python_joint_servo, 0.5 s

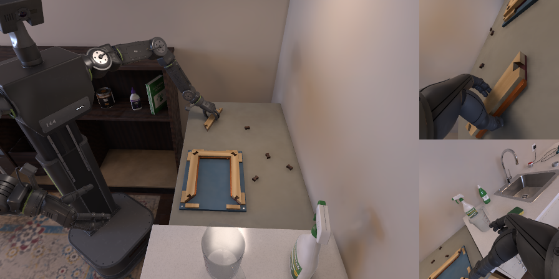R joints 31 50 -15 116 68 -63 84, 544 -182 347, 16 88 -44, 92 -29 -25, 81, tips 13 -10 103, 18 89 104, 3 90 105, -11 90 102, -24 88 86. L joints 42 87 -106 76 118 19 -25, 331 660 5, 9 30 -95, -98 -16 -14, 51, tips 12 -8 104, 20 -71 105, 5 -71 105, -9 -34 56, -18 -33 50. Torso joints 817. Base. Camera 988 -322 881, -42 62 -66, 83 56 -1
right.servo_j([0.545, 0.872, -0.265, 2.033, 1.179, -1.092, 1.464])
right.gripper.move(0.081)
right.move_thumb(0.013, -0.010, 0.103)
right.move_index(0.018, 0.089, 0.104)
right.move_middle(0.003, 0.090, 0.105)
right.move_ring(-0.011, 0.090, 0.102)
right.move_little(-0.024, 0.088, 0.086)
left.servo_j([0.733, 1.525, -1.849, 1.324, 2.053, 0.338, -0.440])
left.gripper.move(0.051)
left.move_thumb(0.012, -0.008, 0.104)
left.move_index(0.020, -0.071, 0.105)
left.move_middle(0.005, -0.071, 0.105)
left.move_ring(-0.009, -0.034, 0.056)
left.move_little(-0.018, -0.033, 0.050)
torso.move(0.817)
base.move(0.000, 0.000, 0.000)

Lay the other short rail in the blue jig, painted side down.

right.servo_j([0.546, 0.871, -0.265, 2.032, 1.179, -1.093, 1.463])
left.servo_j([0.732, 1.523, -1.850, 1.321, 2.054, 0.339, -0.440])
left.gripper.move(0.025)
left.move_thumb(0.013, -0.018, 0.104)
left.move_index(0.020, -0.064, 0.106)
left.move_middle(0.005, -0.065, 0.105)
left.move_ring(-0.009, -0.034, 0.054)
left.move_little(-0.018, -0.033, 0.049)
base.move(0.000, 0.000, 0.001)
